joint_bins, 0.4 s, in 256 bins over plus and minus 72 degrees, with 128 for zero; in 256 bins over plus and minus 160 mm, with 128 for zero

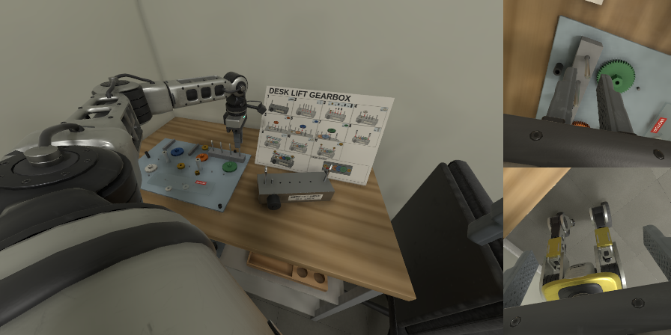R joints 110 34 -71 118 -60 107 -88, 300 -100 324, 0 0 -100, 0 -100 0, 110. L joints 78 72 -81 81 -93 87 -47, 444 476 98, 0 0 -100, -83 -56 0, 22. Torso joints 439. Base. Head 45 43. Camera 99 59 468, 52 52 -68, 71 -71 0

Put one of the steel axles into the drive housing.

128 128 128 128 128 128 128 255 124 127 127 127 127 123 128 52 128 128 128 128 128 128
